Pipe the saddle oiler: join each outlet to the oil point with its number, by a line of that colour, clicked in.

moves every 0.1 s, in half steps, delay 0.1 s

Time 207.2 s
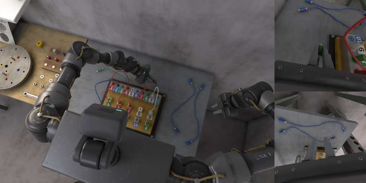C573 R592765303470595497511500401021e629669254 L514797358569568475465501406013e420706362

L426464562507474525500e450428523
L424464564505472528500e460428520
L424464563505472528500e464434516
L428466558505472528500e473440513
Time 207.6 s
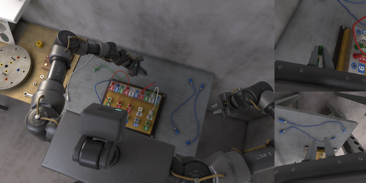C573 R592765303470595497511500401021e629668254 L498790371558581491485500401013e411693366

L439468547503472528500
L453474529501472528500
L469476509499472528500
L481478496499472528500
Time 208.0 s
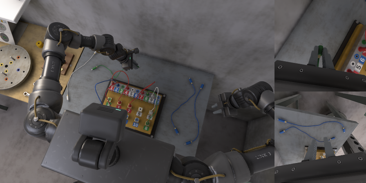C573 R592765303470595497511500401021e629668254 L487784378542591502505500400013e410682368

L487480487497472528500
L488482485495472529500
L488482483493472529500
L488482483493472529500
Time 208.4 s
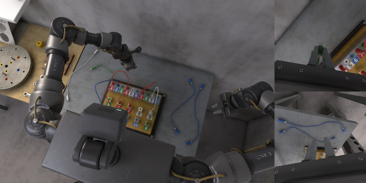C573 R592765303470595497511500401021e629668254 L484779375520598506527500404013e419676368

L490482483491472527500
L490482483491472525500
L488482483489472525500
L486480483487472526500
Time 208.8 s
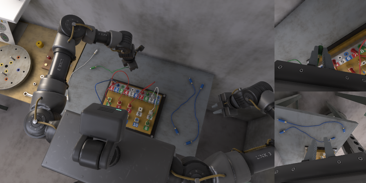C573 R592765303470595497511500401021e629668254 L482776372503600502544500410013e429673367

L488480483485472526500
L488482483484472524500
L488482483484474524500
L486482481482474522500
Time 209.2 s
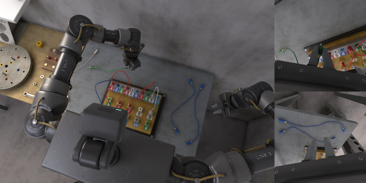C573 R592765303470595497511500401021e629668254 L480772369487599490561500421013e438671365

L486484481482472522500
L486492479480472520500e537502488
L481504476480472518500e531502487
L479514474480470516500
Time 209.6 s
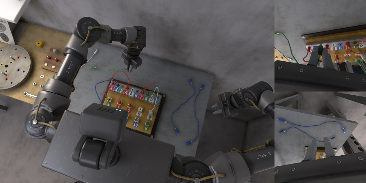C573 R592765303470595497511500401021e629669254 L477771364476593473576500435013e445672363

L477524470480470516500
L472534469479470514500
L474536469479472512500e499544494
L474538469481474510500e496538496
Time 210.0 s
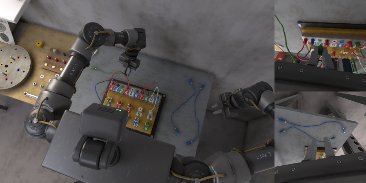C573 R592765303470595497511500401021e629668254 L472777358475585454588500453013e446680362

L478536468485480508500e494536499
L480538468490486505500e486536502
L485534471494492503500
L487532473
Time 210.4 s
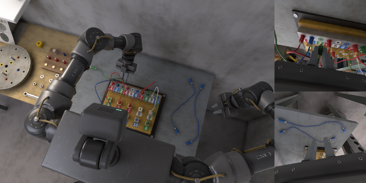C573 R592765303470595497511500401021e629668254 L468784352477580444593500462013e444688362

L492524481
L495516488
L497506494
hold
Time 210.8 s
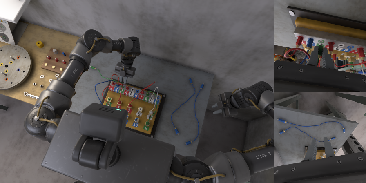C573 R592765303470595497511500401021e629668254 L467788349477580444593500463013e442690362

hold
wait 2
L500504502
L500510502
L502512500
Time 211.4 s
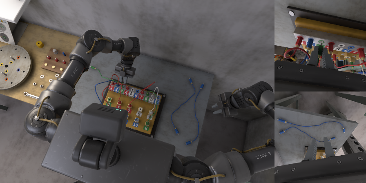C573 R592765303470595497511500401021e629668254 L467789349477580444593500463013e443691362

L502512500
L500514500
L498516500
L500516500
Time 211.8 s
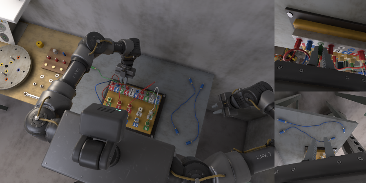C573 R592765303470595497511500401021e629668254 L467791349477579444593501463013e444693361

hold
hold
L500514500
L500518502
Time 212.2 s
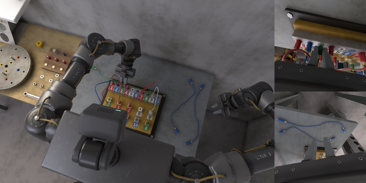C573 R592765303470595497511500401021e629668254 L467791349477579444593501463013e445693360

L500522502
L500522502
L500520502
hold
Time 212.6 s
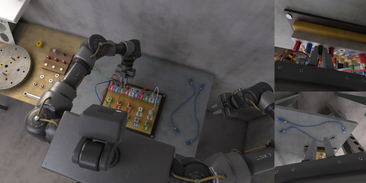C573 R592765303470595497511500401021e629668254 L467792349477579443593501463013e446694360

hold
L500508502
L500498502
L500496502
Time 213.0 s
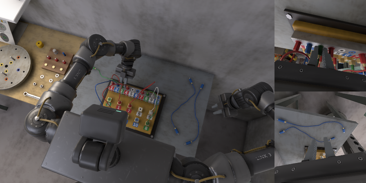C573 R592765303470595497511500401021e629668254 L467792349477580444593500463013e445694360

hold
hold
hold
hold
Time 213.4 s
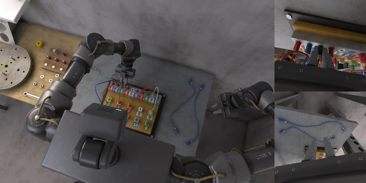C573 R592765303470595497511500401021e629668254 L467792349477580444593500463013e444694361

L500498502500500500510
L500500500500500500504
hold
hold
hold
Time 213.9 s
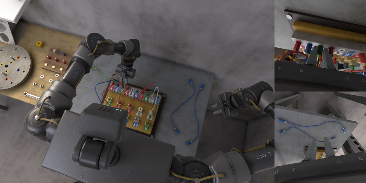C573 R592765303470595497511500401021e629668254 L467792349477580444593500463017e444694361

hold
L500494504
L503484510
L508470517
L509460523
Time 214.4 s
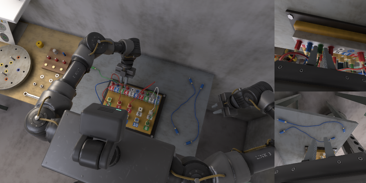C573 R592765303470595497511500401021e629668254 L467789351477580444593500463017e445692361

L507454531502498498500
L502456538506494497500
L487468548510488497500
L472484555515482494500
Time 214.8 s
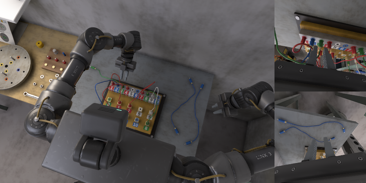C573 R592765303470595497511500401021e629668254 L468781358481582447594500467017e442685363

L459496563521476494500
L451504568525472493500
L447508568526470495500
L447508568526470495500
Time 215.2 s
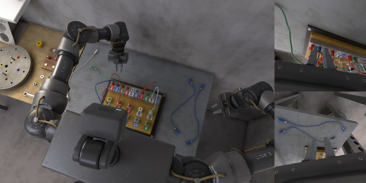C573 R592765303470595497511500401021e629668254 L457781374495592460599500488017e424682367

L449508568526472497500
L451508566528472499500
L452510558528470501500
L455510545528470501500
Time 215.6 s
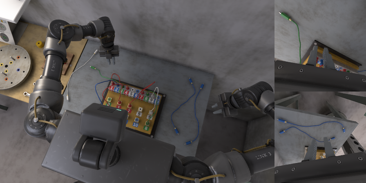C573 R592765303470595497511500401021e629668254 L447783386502598479600500509017e408681368

L459510531528472503500
L466510518526472503500
L467510510527472505500e453498493
L469510507527470507500
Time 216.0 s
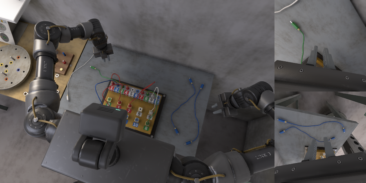C573 R592765303470595497511500401021e629668254 L440785390501600496596500526017e396681366

L469510507527470509500
L467512508525472511500
L467510508525472511500
L468510505526472513500
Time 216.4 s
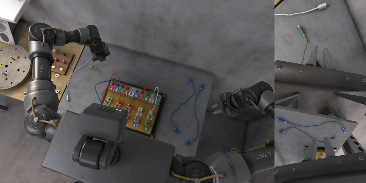C573 R592765303470595497511500401021e629668254 L432787392492598516588499548017e392682365

L470510503524472514500
L474510501522472516500
L479508496522470516500
L485508492522470518500
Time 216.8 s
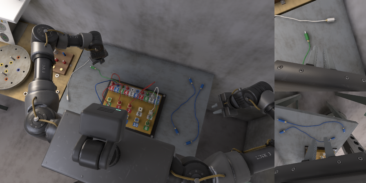C573 R592765303470595497511500401021e629668254 L428789392479594527578499563017e396686366

L487508489520470520500
L489506489518470520500e573522504
L489506487516470520500e583514503
L489506487516470520500e599504501
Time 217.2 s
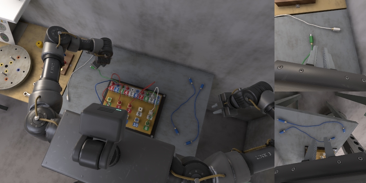C573 R592765303470595497511500401021e629668254 L425791390460586533562500578017e410690366

L489506487515470523500e600510495
L489506487515470523500e599516489
L489510487513472523500e585530483
L491514491510476521500e568540479
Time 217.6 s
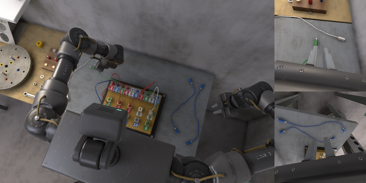C573 R592765303470595497511500401021e629668254 L423793387438573530543499590017e429693365

L491522493506482515500
L493530495503488510500
L494528497503494506500
L496520498
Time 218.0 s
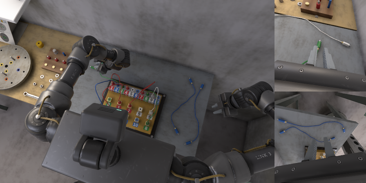C573 R592765303470595497511500401021e629668254 L421798386432568526536500593017e436701361

L500512500
hold
hold
hold
L488508505500502498509
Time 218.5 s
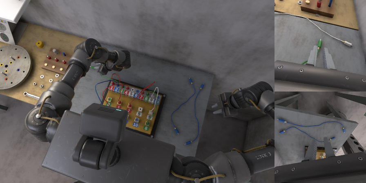C573 R592765303470595497511500401021e629668254 L422799386432568527536500593017e437703360

L477516509
L463526512500504500500
L459532514500506500500
L467534512500506500500
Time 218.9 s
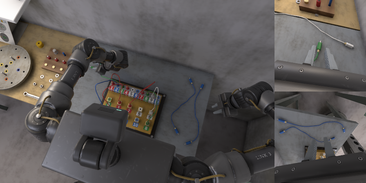C573 R592765303470595497511500401021e629668254 L415804388433568529539500592026e432706360

L483532506
L494526503
L498520502
hold
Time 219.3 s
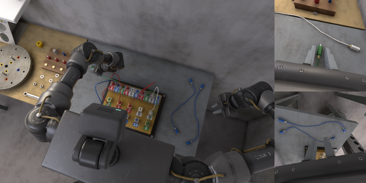C573 R592765303470595497511500401021e629668254 L413810389433568529540500592026e432710358

hold
hold
hold
L500504500500500500474
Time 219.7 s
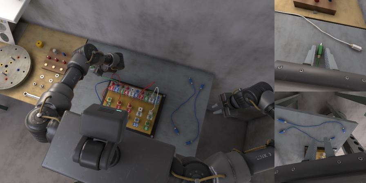C573 R592765303470595497511500401021e629668254 L413810389433568529540500592026e432710358

hold
hold
L498504500500500498500
L498504502
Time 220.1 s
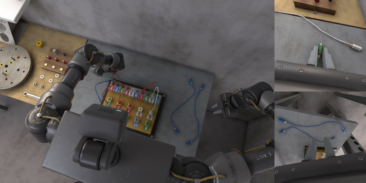C573 R592765303470595497511500401021e629668254 L413810389432568529540500592013e432710358

hold
hold
hold
L498496502
L498486502
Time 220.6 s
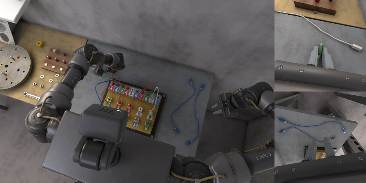C573 R592765303470595497511500401021e629668254 L413809389433568529540500592013e432710358

L498470500500500496500
L500460496497500494500
L497460488495498488500
L496468484490498481500
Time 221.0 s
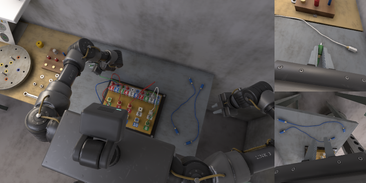C573 R592765303470595497511500401021e629668254 L412802388437573527540500592013e426702362

L494478479487498471500
L493486477484498465500
L493490473484498464500e386458506
L493490473484498464500e379472495
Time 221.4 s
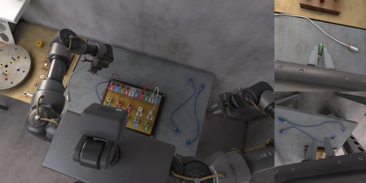C573 R592765303470595497511500401021e629668254 L411799384453586520539500592013e407691366

L493488473486498463500e378478485
L495488472486498463500e387476480
L495490472484498462500
L495492472484498462500
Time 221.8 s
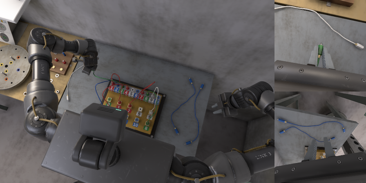C573 R592765303470595497511500401021e629668254 L410797378477597510537500593013e384687362

L495490472484498462500
L497488468486498463500
L505488457486498463500
L516486444486498463500
